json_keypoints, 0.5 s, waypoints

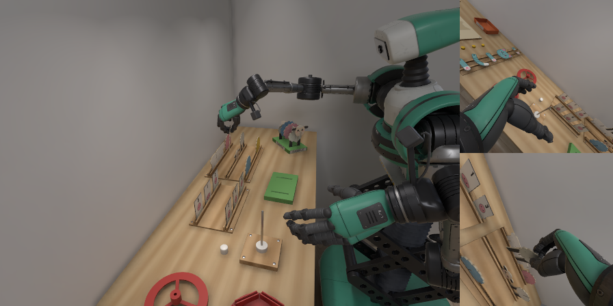R 651 -26 189, 9 -49 -87, 96 27 -5, 0, tips 17 42 123, 21 56 123, 5 55 121, -10 40 66, -21 39 60. L 366 444 236, 57 -69 -45, -69 -70 20, 96, tips 15 12 123, 21 -106 124, 4 -106 125, -13 -107 122, -28 -104 102. Base. Camera 414 872 561, 23 -86 -45, -97 -24 -4
{"right": {"points": [640.0, 32.4, 293.0, 641.3, -28.9, 189.3, 660.5, -23.4, 188.3], "thumb": [16.6, 41.8, 123.1], "index": [20.9, 56.2, 123.3], "middle": [4.5, 54.7, 121.2], "ring": [-9.7, 39.9, 66.0], "little": [-21.3, 39.1, 59.6]}, "left": {"points": [297.8, 526.2, 290.7, 325.9, 403.0, 248.1, 405.7, 484.0, 224.8], "thumb": [15.1, 12.0, 123.1], "index": [21.1, -105.6, 124.2], "middle": [4.0, -106.2, 125.3], "ring": [-12.6, -106.9, 121.5], "little": [-28.1, -104.4, 102.2]}, "base": [0.0, 0.0, 0.000]}

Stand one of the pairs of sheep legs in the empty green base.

{"right": {"points": [565.7, 57.3, 308.3, 586.8, 2.2, 203.3, 602.6, 14.3, 202.0], "thumb": [17.2, 49.5, 120.4], "index": [20.6, 51.7, 121.6], "middle": [4.9, 51.7, 119.7], "ring": [-9.8, 39.4, 66.1], "little": [-21.4, 39.2, 59.6]}, "left": {"points": [298.3, 526.7, 291.2, 325.4, 403.4, 248.6, 405.8, 483.6, 225.3]}, "base": [-0.1, 0.4, 0.000]}
